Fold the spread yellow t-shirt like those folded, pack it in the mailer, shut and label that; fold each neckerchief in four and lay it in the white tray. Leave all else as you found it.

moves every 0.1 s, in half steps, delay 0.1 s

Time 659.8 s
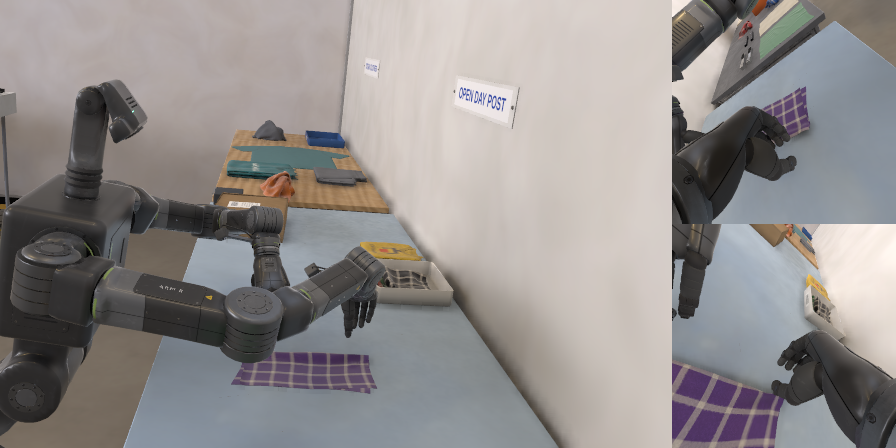C516 R517655565501600509507491599024t515527624i521566626m504567625r487567622l472569609e471616476 L468655568500600500470500595024t515473624i521433625m504434625r488433622l472431609e420628653

hold
L498498498
R498496496500502500500t500497500i500503500m500503500r500503500l500503500 L500498498500498500500t500503500i500498500m500497500r500497500l500497500
R496494482500508502500t500492500i500509500m500509500r500509500l500509500 L504496496500492500500t500508500i500492500m500492500r500492500l500492500
R494492461502514502500t500487500i500514500m500513500r500512500l501511500 L508492497498486502500t500514500i500487500m500487500r500489500l501489500
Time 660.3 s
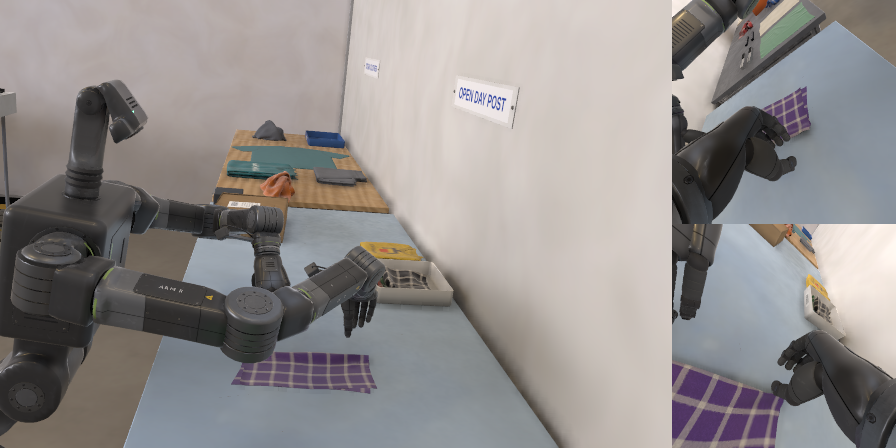C516 R517655565501600509508491599028t515525624i521568626m504569625r487569622l472571609e471616475 L468655568500600500469500595027t515474624i521432625m504432625r488431622l472429609e421628652

R488490441502520504500t500489500m500511500r500511500l501509500 L515488493496480502500t500512500i500488500m500488500r500488500l501491500
R485488428502526504500i500506500l500506500 L521488492496474504500l500493500
R483490426501530506500l499504500 L525490492496470504500
R481492430501530506500e481488422 L525492492496470504500
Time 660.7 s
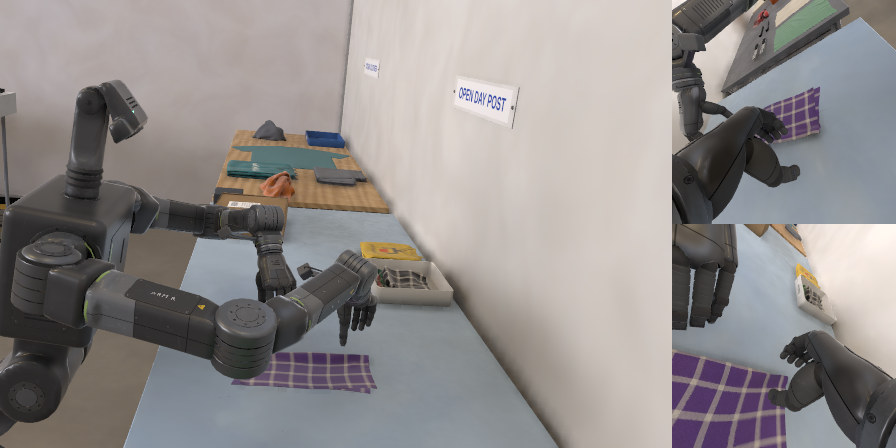C516 R516654553500600509523491597052t515513624i521581626m504581625r487581622l473582609e470616463 L472654567498600497455502589053t515487624i521419625m504419626r488418622l473417610e421628652

R478494438501528508500l500501500 L525494490496470504500
R477494444501528506500 L523494490496470504500
R477498452501530506500 L525498490496470504500
R476498459501530506500 L527498489496470504500
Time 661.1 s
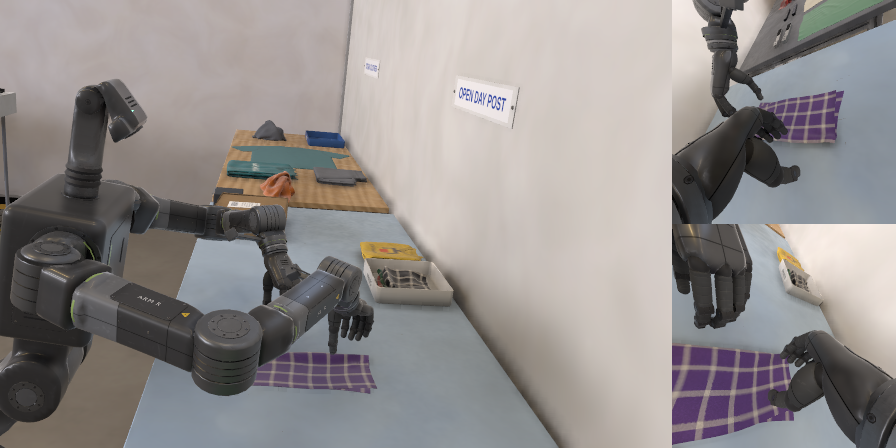C516 R512653541497599511543492590053t515513624i521581626m504581625r487581622l472584609e466614448 L477653565496600493438503578054t515488624i521419625m504418626r488418622l472416610e423628650

R471498467501530506500 L529500487494470501500
R467502471501530506500 L529502487494472501500
R461506472503530506500 L531508487494472501500e515506485
R459510472504530504500 L534510485494472501500
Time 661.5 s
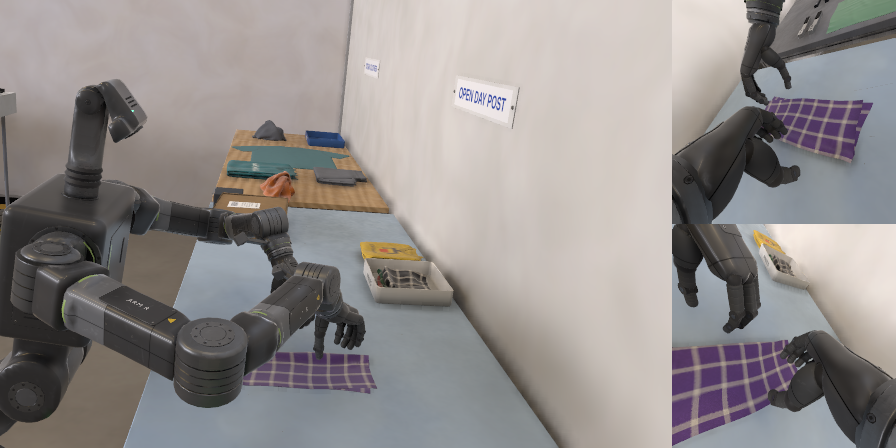C516 R506653534496599513561493579053t515512624i521581626m504581625r487581622l472584609e462613438 L483653563496599488423505564054t515488624i521419625m504418626r488418622l472416610e426630648

R460514474506530505500 L536512483494472501500
R462514478505530507500e481504472 L532514481494472501500
R466518483503528506500e486506481 L528518481494472501500
R473518489504528504500e489512487 L520518480494474501500
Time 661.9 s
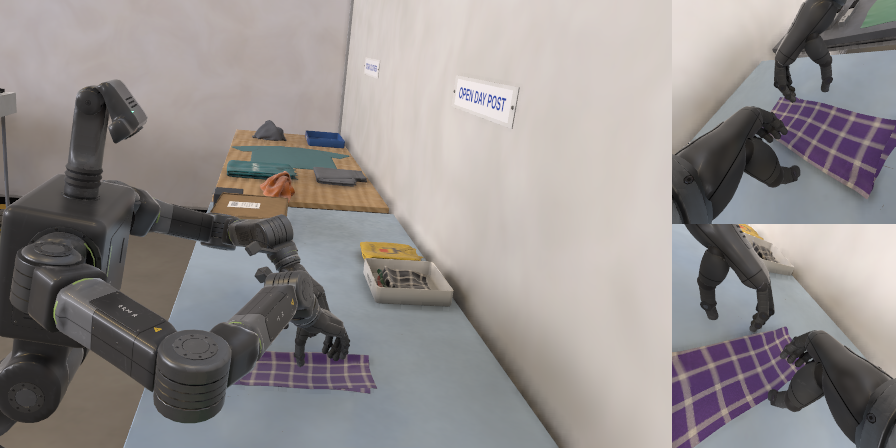C516 R499656529495598517576493564053t515512624i521581626m504581625r487581622l472584609e457614431 L490656560497599484412506547054t515488624i521419625m504418626r488418622l472416610e429632644

R480524496504530504500e496518500 L514522479496472502500
R489526505504530504500 L506526476496472500500
R493534513502528502500 L500534478498472500500
R496540516500524500500 L498540484500476500500
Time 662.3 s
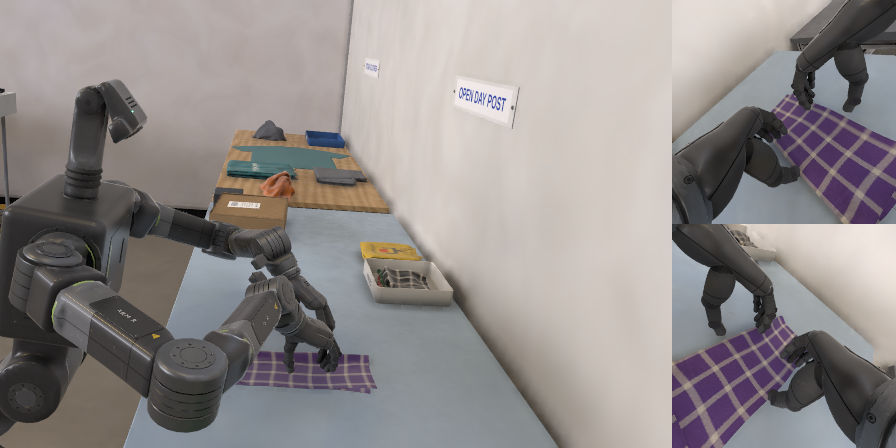C516 R496662529496598520588494548053t515512624i521581626m504581625r487581622l473584609e456617430 L493662555500598480405506530054t515488624i521419625m504418626r488418622l472416610e432636639

R497542514498516500500 L499540490500484500500
R497534506 L498534498
R498520502 L498520500
hold
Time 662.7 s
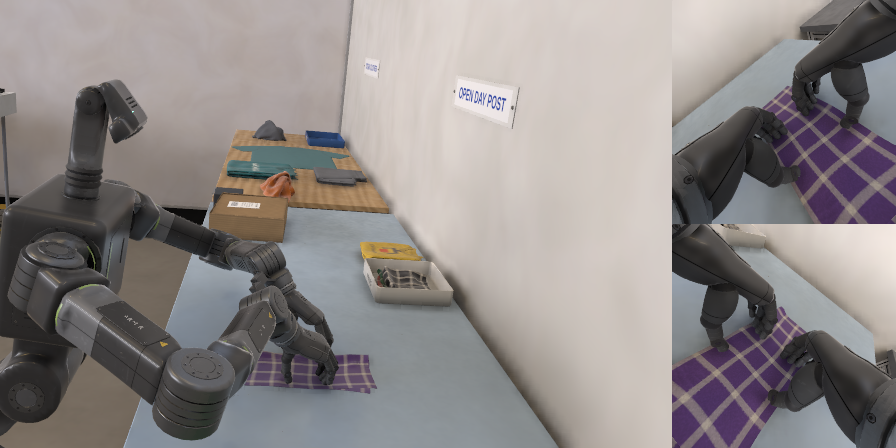C516 R495669531498598520592494539054t515512624i521581626m504581625r487581622l473584609e458623434 L493669553502598480402506520055t515488624i521419625m504418626r488418622l472416610e431641636

hold
hold
Rt500503500i500497499m500497500r500497500l500498500 Lt500497500i500503500m500503500r500503500l500501500
Rt500505500i500495499m500495500r500495500l500496500 Lt500494500i500505500m500505500r500505500l500504500
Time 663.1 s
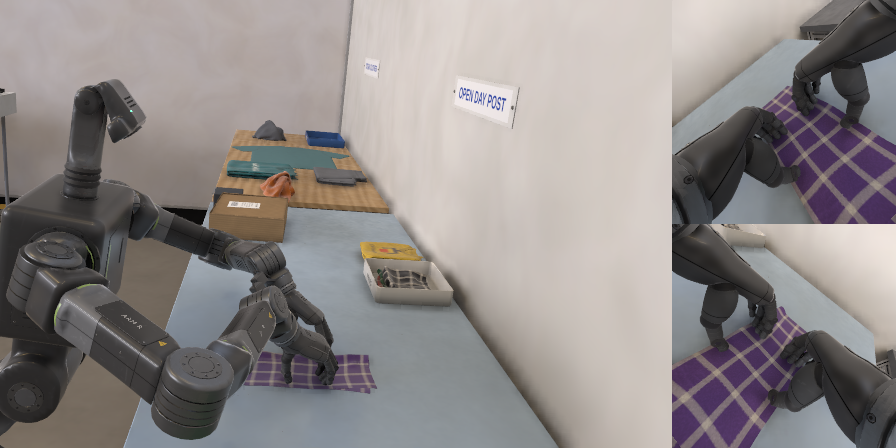C516 R495669531498598520592494539053t515513624i521581626m504581625r487581622l473584609e458623434 L493669553502598480402506520054t515488624i521419625m504418626r488418622l472416610e431641636

Ri500495500r500495500l500496500 Lm500505500r500505500
Rt500505500i500496500m500495500r500495500l500496500 Li500505500m500505500r500505500l500503500
Ri500496500m500495500r500495500l500496500 Lt499496500i500505500m500505500r500505500l500503500
Rt500505500i500496500m500495500r500495500l500496500 Lt499496500i500505500m500506500r500506500l500503500
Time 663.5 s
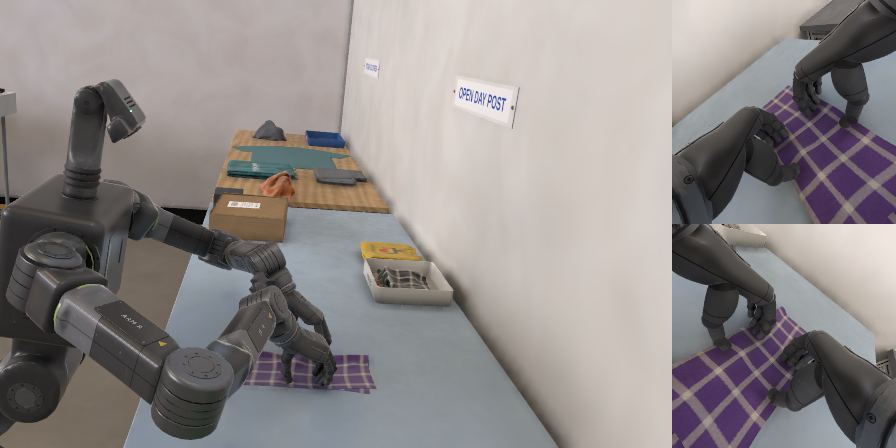C516 R495669531498598520592494539045t515514624i521575625m504575625r487575622l472578609e458623434 L493669553502598480402506520044t516484624i521425625m504425626r488424622l472421610e432641636

Ri500496500m500495500r500494500l500496500 Lt499496500i500505500m500506500r500506500l500504500
Rt500505500i500496500m500495500r500494500l500496500 Lt499496500i500504500m500506500r500506500
Ri500496500m500495500r500494500l500496500 Lt499496500i500504500m500506500r500506500l500504500
Rt499505500i500496500m500495500r500494500l500495500 Lt499496500i500504500m500506500r500506500l500504500
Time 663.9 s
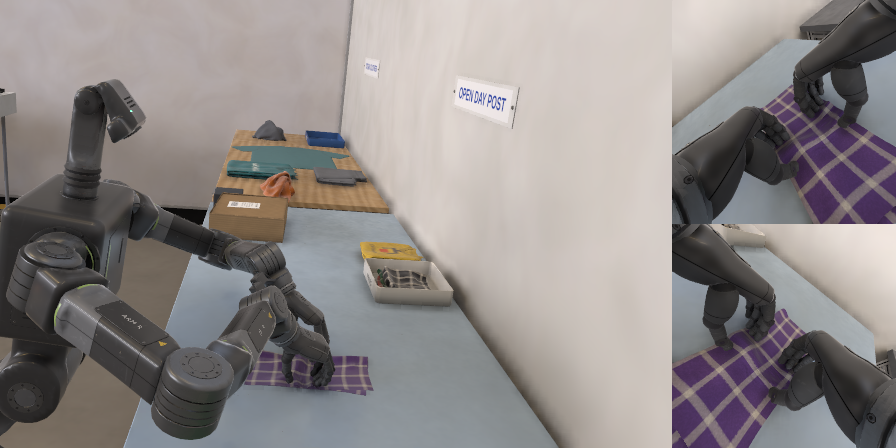C516 R495669531498598520592494539038t516516624i521569625m504569625r488568622l472573609e458623434 L493669553502598480402506520034t516481624i521431625m504432626r488432622l472425610e431642636

Rt499505500i500496500m500495500r500494500l500495500 Lt499496500i500504500m500506499r500506500l500504500
Rt499505500i500496500m500495500r500494500l500495500 Lt499496500i500505500m500506499r500506500l500505500
Rt499506500i500496500m500495500r500494500l500494500 Lt499495500i501505500m500505500r500506500l500505500
R498506498i500496500m500495500r500494500l500494500 Lt499495500i501505500m500504500r500506500l500506500
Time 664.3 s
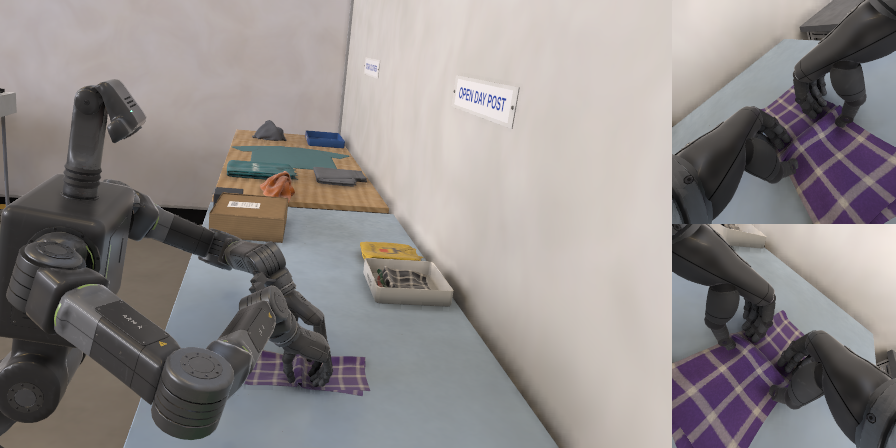C516 R495669531498598520592494539028t516520624i521564625m504562625r488561622l472567609e458623434 L493669553502598480402506520024t516477624i521437625m504440625r488440622l472431610e431642636

Rt499506500i500496500m500495500r500494500l500494500 Lt499495500i500505500m500505500r500506499l500506500
Rt500506500i500496500m500495500r500494500l500494500 Lt499495500i500505500m500505500r500506499l501506500
Rt500506500i500496500m500495500r500494500l500494500 Lt499495500i500505500m500505500r500505500l501506500
Rt500506500i500496500m500496500r500495500l500494500 Lt500495500i500505500m500505500r500504500l500506500
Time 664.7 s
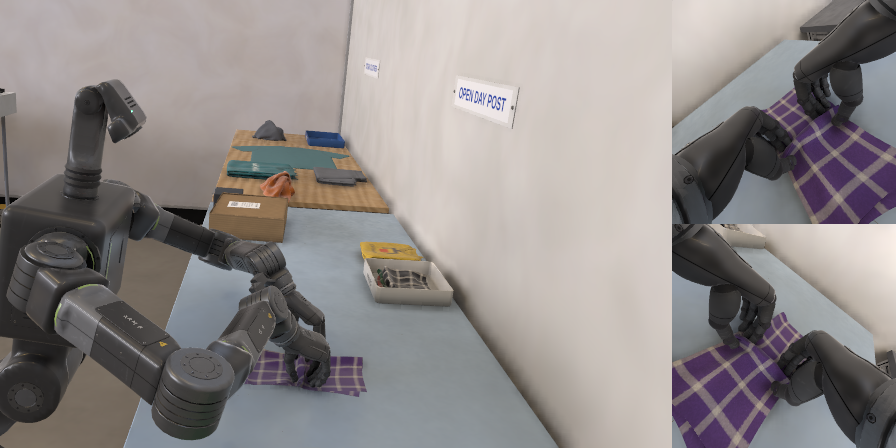C516 R496669532499598520592493539016t515526624i521559625m504556625r488553622l472559610e458623434 L493669553502598480402506520012t515471624i521443625m504445625r488447621l472439610e431642636

Rt499506500i500496500m500496500r500495500l501494500 Lt500495500i500505500m500505500r500505500l500506500
Rt499506500i500495500m500496500l501494500 Lt500494500i500506500m500499500l500506500
Rt500506500i500495500m500496500l500495500 Lt500494500i500506499l500506499
Rt500506500i500495500m500496501 Lt499493500i500506499l500506499
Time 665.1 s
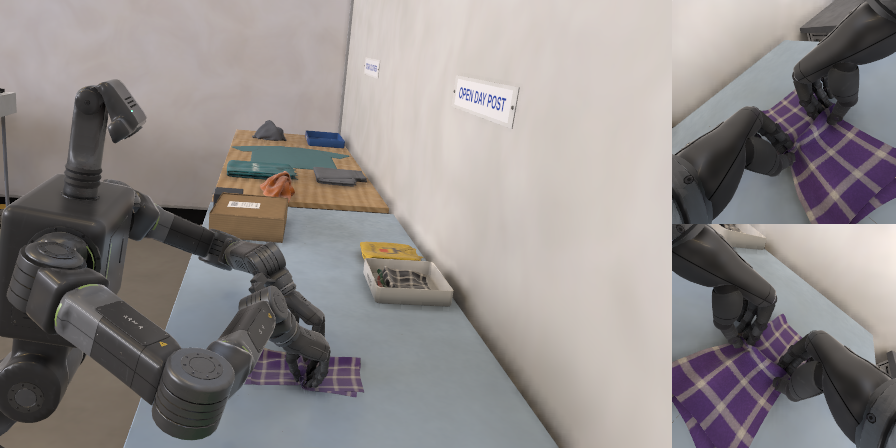C516 R496669532499598520592493539004t515533625i521554625m504551625r488548622l472551610e458623434 L493669553502598480402507520003t516466625i521448626m504447625r488453622l472446610e431642636

Rt500507500i500495500m500496501 Lt499493499
Rt500507499i500494498m500501500 Lt499495499i499503499
R498508496500500502500t500505499i500496499m500499500 Lt500492497i499505498m500502499
Rt500511497i500495498m500496499 Lt500488496i499508497m500504499
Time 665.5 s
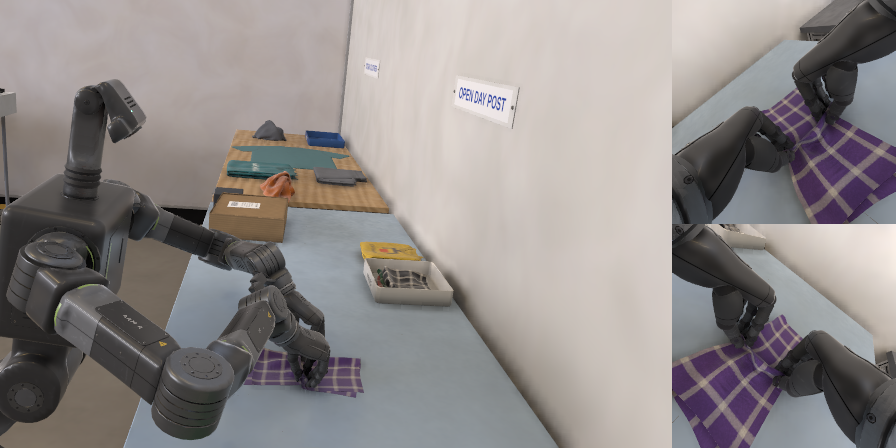C516 R495669532499598520592493539000t515534626i521550625m504549625r488547622l472549610e458623434 L493669553502598480402507520001t516463625i522449626m504445625r488453622l472451609e431642636

Rt501515495i499493497 Lt500487496i499509497
Rt501516495m501495498
hold
hold
hold
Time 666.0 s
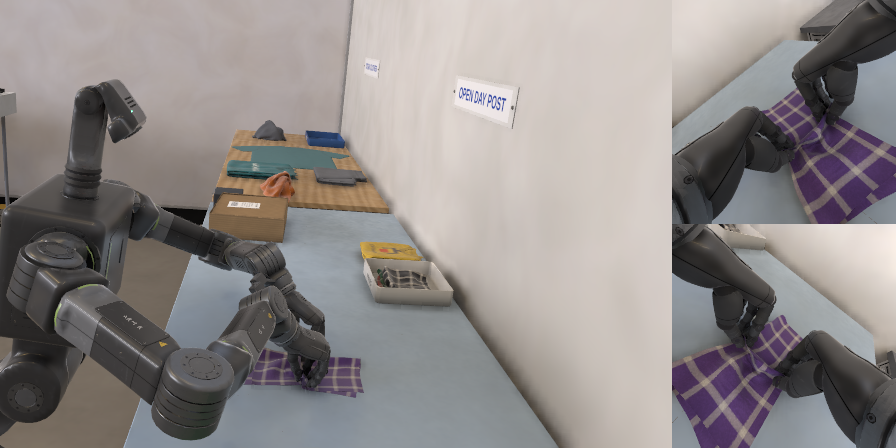C516 R496669532499598520592493539000t515534626i521549625m505548626r488547622l472549610e458623434 L493669553503598480402507520000t516462625i522449626m504447625r488453622l472451609e431642636

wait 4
R496498496t501521493i500491497m500494498 L498496504t501483494i498511496m500504498
R496486496t501522492m500494497 L498484504t501482493
R498470496i499491496 L498468502i498512495
R498456498 L498454502
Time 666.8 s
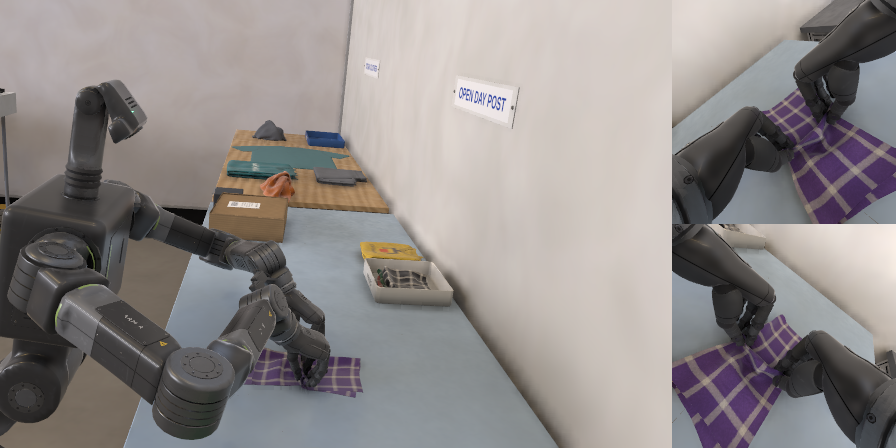C516 R495667531498598520592494539000t516535625i523550626m504548626r488547622l472549610e458623434 L493667553502598480402506520000t515461625i522449626m504448625r488453622l472451609e432641636

R498450498e506470499 L496450500
R498450498t501521493e506468499 L498450502e516472502
R498452498 L498450502
R498452500 L500452502
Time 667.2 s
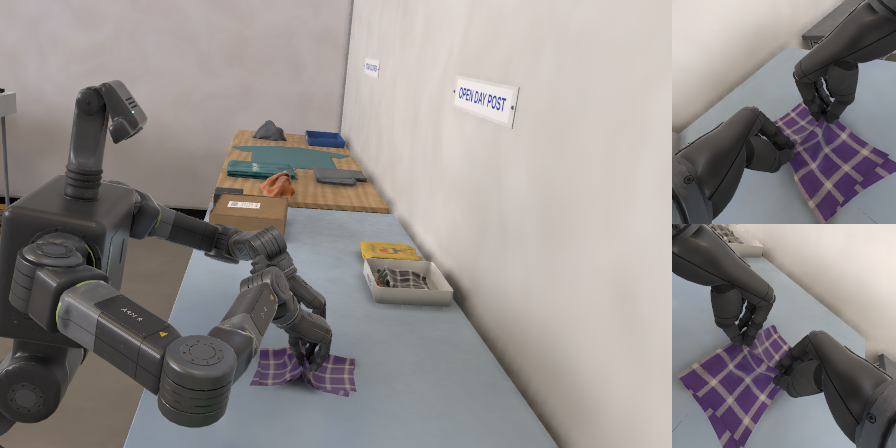C516 R495658531498598520592494539000t516535625i522551626m504548626r488547622l472549610e459618434 L493658553502598480402506520000t515462625i522450625m504448624r488453622l472451609e434637636

R498460498 L498460502
R498470500 L498472502
L498484502
R500492500
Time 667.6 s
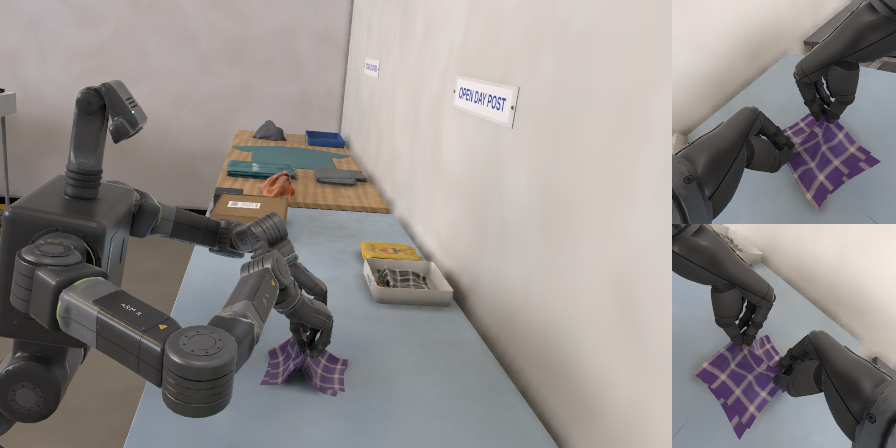C516 R495651531498598520592494539000t516536625i522551626m504549626r488547622l472549610e459614434 L493651553502598480402506520000t515462625i522450625m504448624r488453622l472451609e437633636

hold
hold
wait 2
R500486498 L500486502
R502472498 L502474502
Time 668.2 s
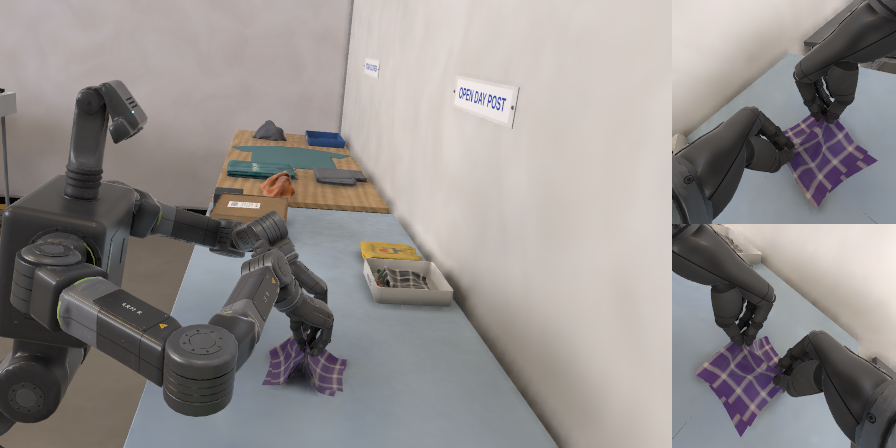C516 R495651531498598520592494539000t516536625i522551626m504549626r488547622l472549610e460613434 L493651553502598480402506520000t515462625i522450625m504448624r488453622l472451609e437633635

R504456498500500498500 L504456502500500498500
R506448501 L506448503
R508442499500500496500 L508440503500500496500
R510440499e504466504 L510440501
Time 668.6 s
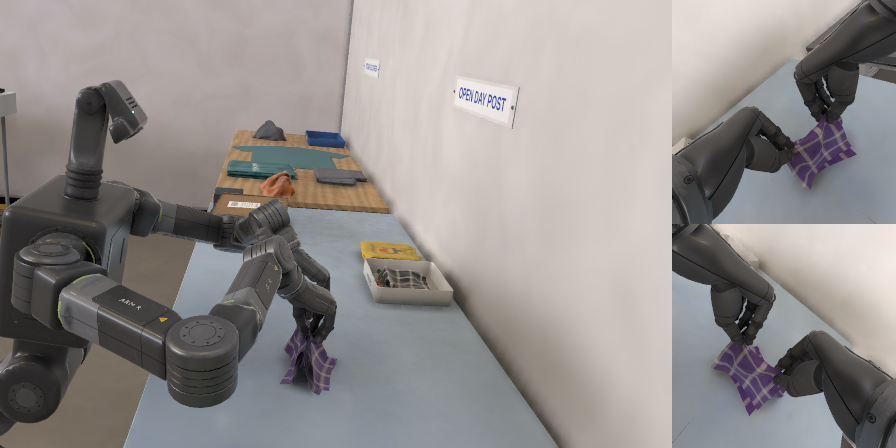C516 R497642531499598520592493539000t516536625i522551626m504549626r488547622l472549610e460610434 L494642553503598480402507520000t515462625i522450625m504448624r488453622l472451609e439629635

R510440499500500496500 L508442503502500496500
R510440501 L510440503
R512440503500500496500 L512442505500500496500
R514440503500500496500 L514440505500502496500
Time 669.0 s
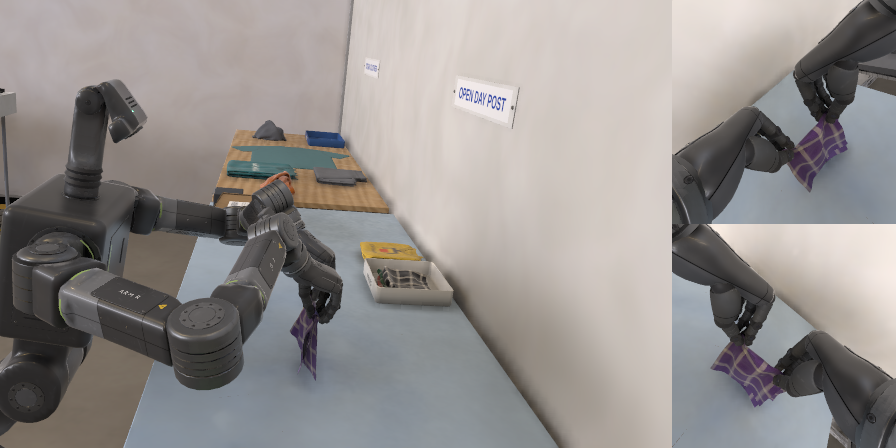C516 R499631532501598521592491539000t516536625i522551626m504549626r488547622l472549610e461604435 L497631554505598481402509520000t515462625i522450625m504448624r488453622l472451609e442623633

R514442503501500494500 L513440507500502496500
R514442503 L515442508500500496500
R512454503498500496500 L512454505500500496500
R510466503 L508466505500500496500
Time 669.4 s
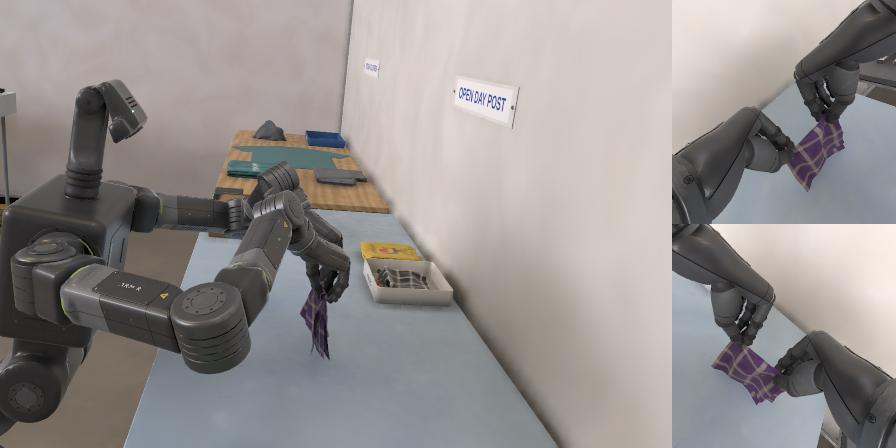C516 R502620533504598521591488539000t516536625i522551626m504549626r488547622l472549610e462599438 L500620555508598481403512521000t515462625i522450625m504448624r488453622l472451609e445617631

R504482500500500498500 L504482502
L502492502e500490504
hold
hold
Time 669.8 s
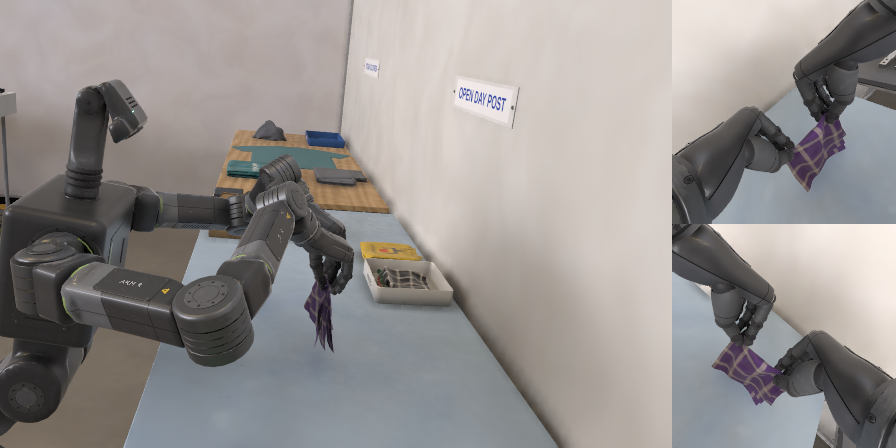C516 R503617533505598521591487539000t516536625i522551626m504549626r488547622l472549610e463597439 L501617555509598481403513521000t515462625i522450625m504448624r488453622l472451609e446615631

hold
hold
hold
hold
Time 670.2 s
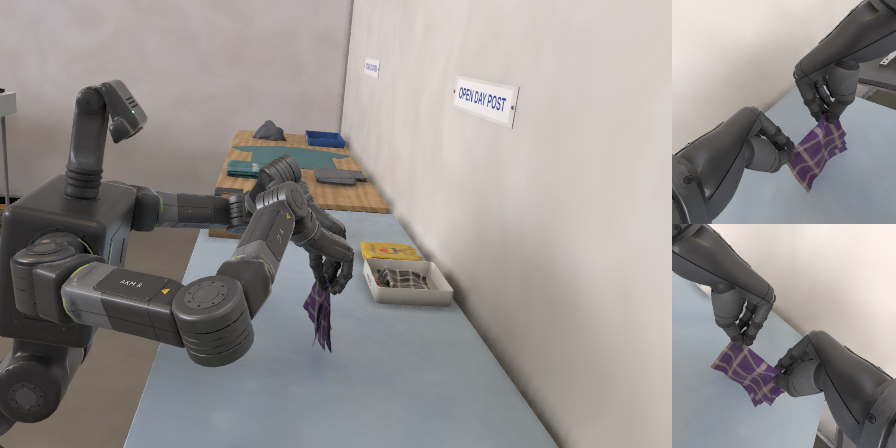C516 R503617533505598521591487539000t516536625i522551626m504549626r488547622l472549610e463597439 L501617555509598481403513521000t515462625i522450625m504448624r488453622l472451609e446614631

hold
hold
hold
hold
hold
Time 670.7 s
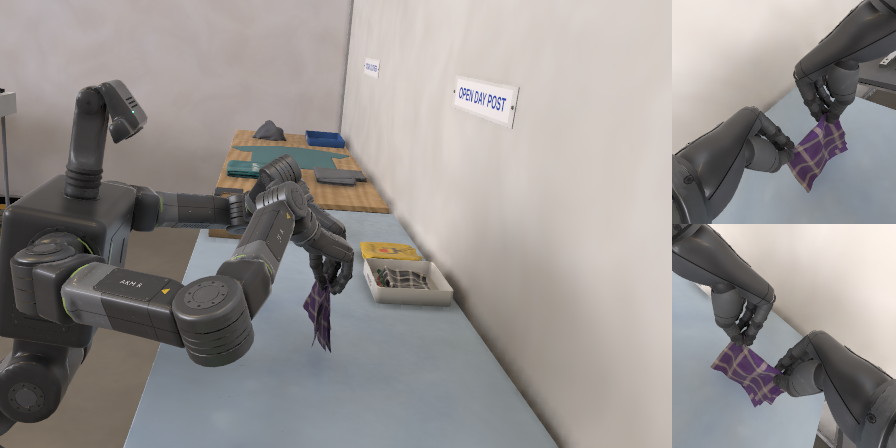C516 R503617533505598521591487539000t516536625i522551626m504549626r488547622l472549610e463597439 L501617555509598481403513521000t515462625i522450625m504448624r488453622l472451609e446614631

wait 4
B500502500
B501507500
B502514500
B503524499
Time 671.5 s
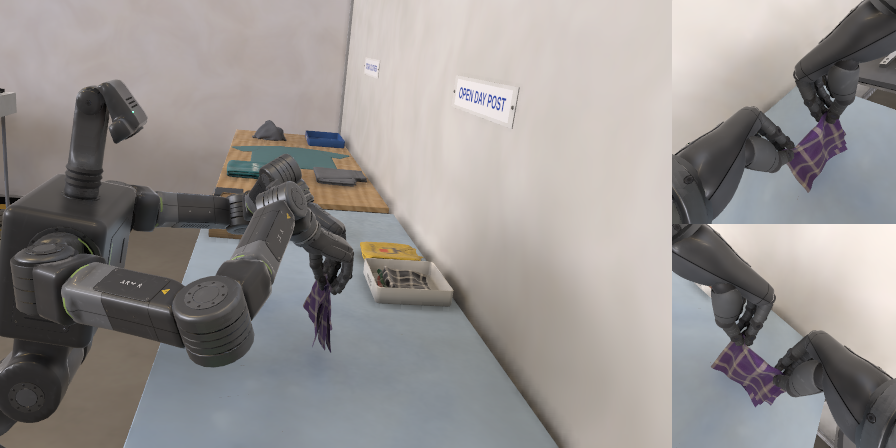C516 R503617533505598521591487539000t516536625i522551626m504549626r488547622l472549610e463597440 L501617555509598481403513521000t515462625i522450625m504448624r488453622l472451609e446614632

B503533499
B504542499
B505549499
B506555498
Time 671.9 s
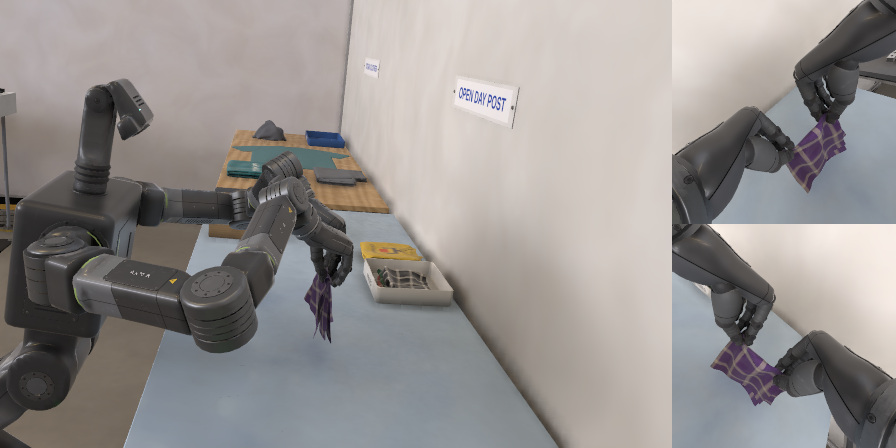C516 R503617546505598521591487539000t516536625i522551626m504549626r488547622l472549610e462597452 L501617568509598481403513521000t515462625i522450625m504448624r488453622l472451609e446614645

B507560498
B507565498
B508569498
B508571498
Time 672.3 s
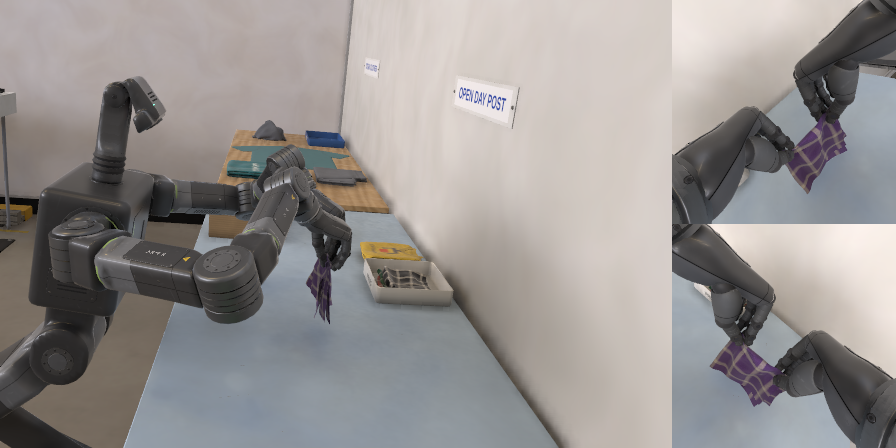C516 R503617569505598521591487538000t516536625i522551626m504549626r488547622l472549610e462597476 L501617591509598481403513521000t515462625i522450625m504448624r488453622l472451609e446614669

B508573498
B508573498
B508572498
B508569498
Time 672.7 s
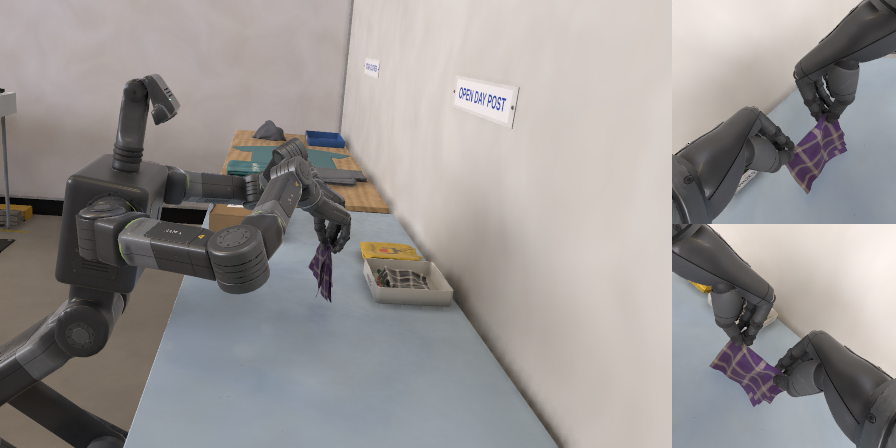C516 R503617599505598521592487538000t516536625i522551626m504549626r488547622l472549610e461597505 L501617621508598481403513522000t515462625i522450626m504448624r488453622l472451609e447614698

B507565498
B506561498
B506555498
B505549499
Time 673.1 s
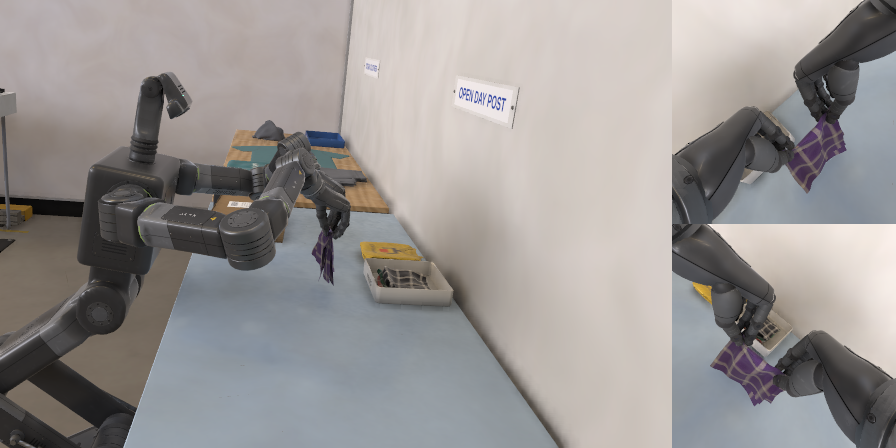C516 R504617626505598521592487537000t516536625i522551626m504549626r488547622l472549610e461597532 L502617648508598480403513522000t515462625i522450626m504448624r488453622l472451609e448614725

B505542499
B504534499
B503525499
B501516500
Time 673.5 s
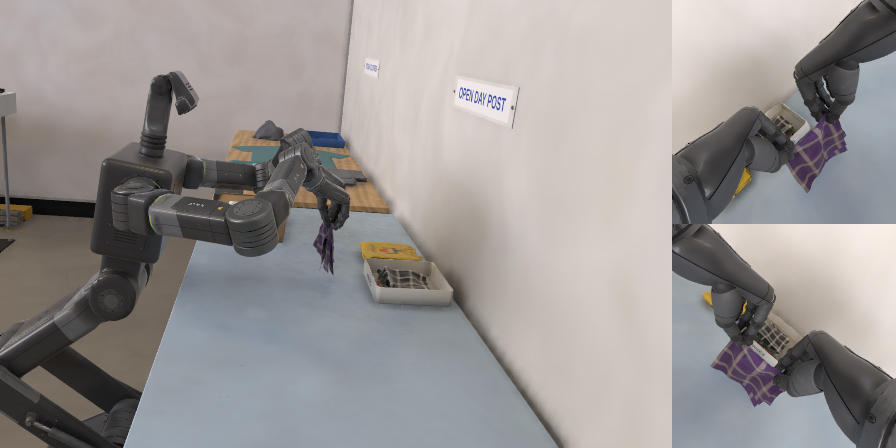C516 R504617644505598520592487537000t516536625i522551626m504549626r488547622l472549610e461597550 L502617666508598480403513523000t515462625i522450626m504448624r488453622l472451609e449614743

B500507500
hold
hold
hold
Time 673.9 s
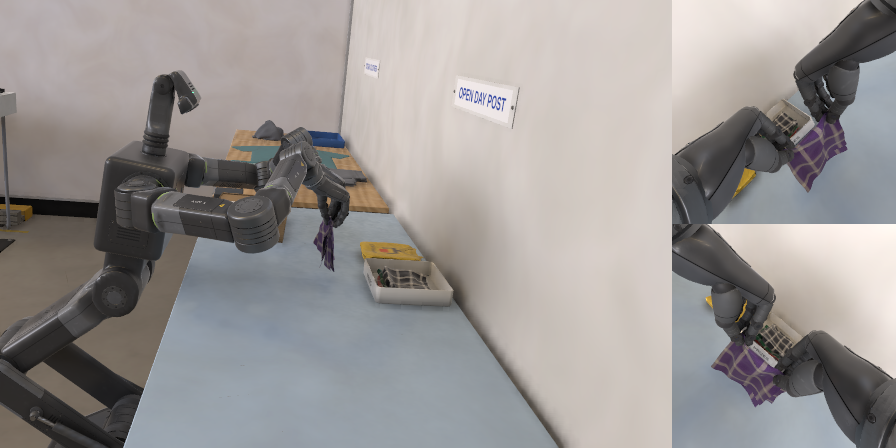C516 R504617647505598521592487537000t516536625i522551626m504549626r488547622l472549610e461597554 L502617669508598481403513523000t515462625i522450626m504448624r488453622l472451609e449614747

hold
hold
hold
hold
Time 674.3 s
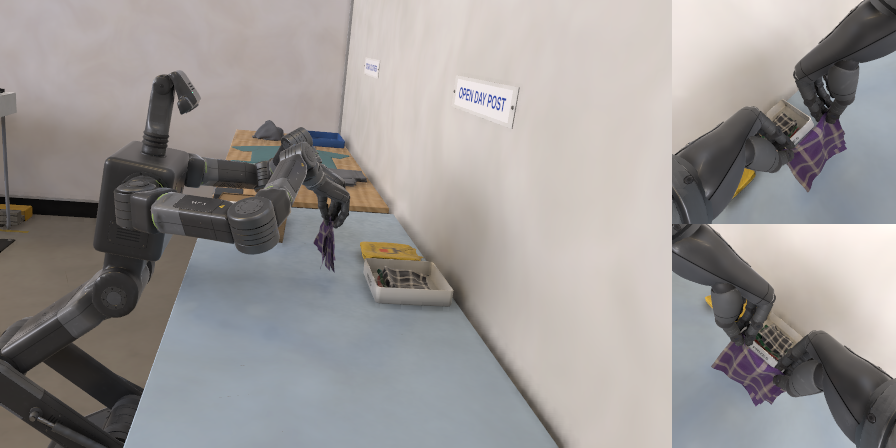C516 R504617647505598521592487537000t516536625i522551626m504549626r488547622l472549610e461597554 L502617669508598481403513523000t515462625i522450626m504448624r488453622l472451609e449614747

hold
R498498500 L498498500
hold
hold
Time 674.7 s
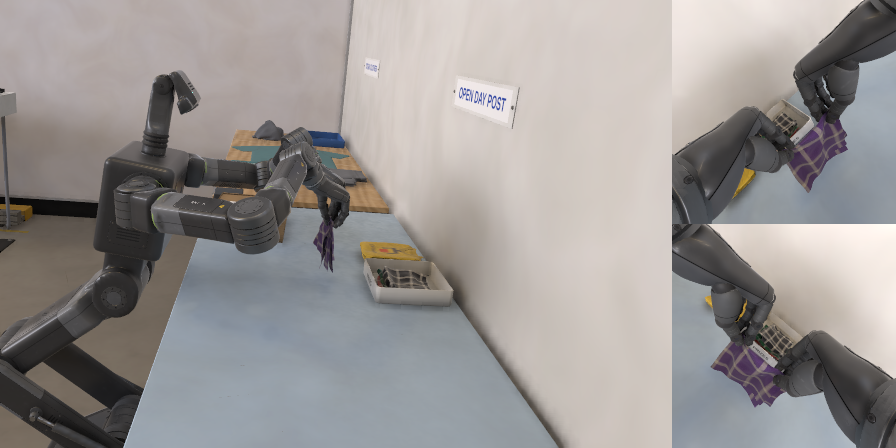C516 R504617647505598521592487537000t516536625i522551626m504549626r488547622l472549610e461597554 L502617669508598481403513523000t515462625i522450626m504448624r488453622l472451609e449614747

hold
hold
hold
R500498500 L500498502
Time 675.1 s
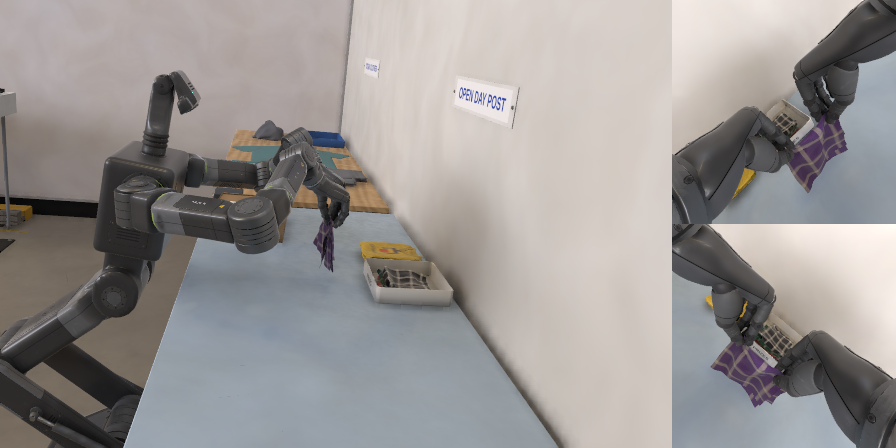C516 R504617647505598521592487537000t516536625i522551626m504549626r488547622l472549610e461597554 L502617669508598481403513523000t515462625i522450626m504448624r488453622l472451609e449614747

R512498507500500498500 L509498509500500496500
R525498514500500494500 L523498516500500494500
R540498523501500490500 L540498525501498490500
R552498530501498488500 L554498532501498488500
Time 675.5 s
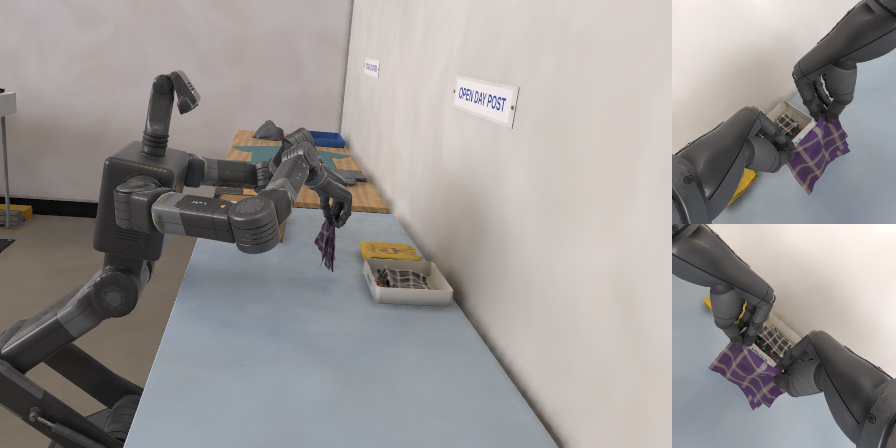C516 R506617648507598521592486537000t516536625i522551626m504549626r488547622l472549610e462598556 L504617670510598481404515523000t515462625i522450626m504448624r488453622l472451609e448614747

R560498530501498486500 L558498534501498486500
R562498529501498484500 L560498532501498486500
R560498526501500484500 L560498530501500486500
R560498524501500486500e514502533 L560498526501500486500
